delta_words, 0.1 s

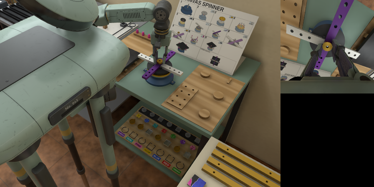R 86 727 954, 0 100 0, -96 0 26, 28. Base. Camera 836, -1 71 70, 100 1 0

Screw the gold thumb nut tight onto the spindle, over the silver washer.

R cw 27 close 9 B500500500
